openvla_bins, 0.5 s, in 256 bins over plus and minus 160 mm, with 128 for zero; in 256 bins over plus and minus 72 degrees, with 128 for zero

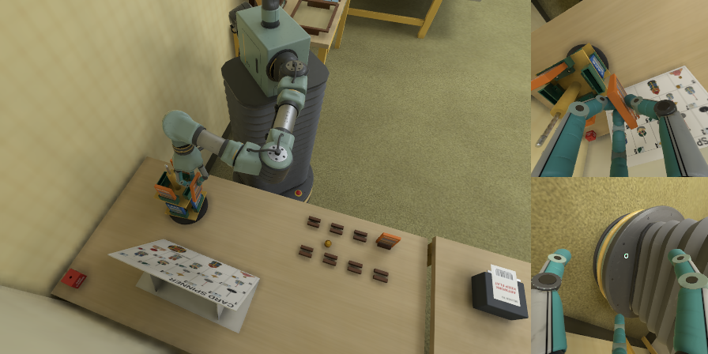R -18 -365 1903, 33 78 53, -3 57 -82, 142, tips 0 -82 147, 71 41 147, -71 41 147. L -240 15 932, -1 66 75, 97 18 -15, 9, tips 0 16 146, 9 -6 144, -9 -7 144. Base. Camera 1820, -1 -53 -85

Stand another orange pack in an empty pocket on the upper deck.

128 128 128 128 128 128 255 128 128 128 128 128 128 128 128 128 99 109 143 127 132 134 0 128 128 128 128 128 128 128 128 128 128 128 128
